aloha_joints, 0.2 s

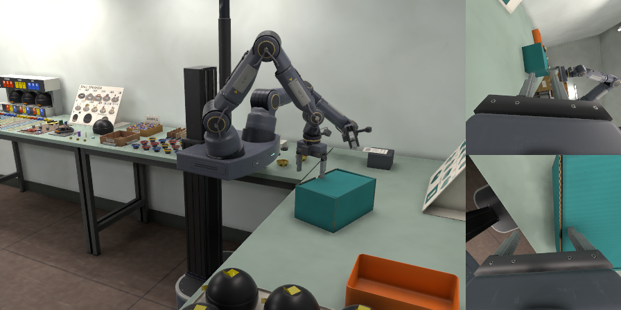R joints -30 44 -11 111 -20 35 -35, 402 -59 917, 0 0 -100, 96 -27 0, 100. L joints 82 69 51 77 15 78 -54, 442 371 938, 37 -93 -5, -28 -17 95, 34. Torso joints 575. Base. Camera 958 -1512 1475, -51 81 -30, 85 53 -1
[1.427, 1.209, 0.887, 1.342, 0.268, 1.354, -0.943, 0.31, -0.532, 0.763, -0.188, 1.937, -0.343, 0.611, -0.613, 0.91, 0.575, 0.000, 0.000, 0.000]

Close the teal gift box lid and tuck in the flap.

[1.463, 1.197, 0.851, 1.238, 0.293, 1.405, -0.873, 0.31, -0.525, 0.769, -0.185, 1.931, -0.341, 0.611, -0.620, 0.91, 0.574, 0.000, 0.000, 0.000]
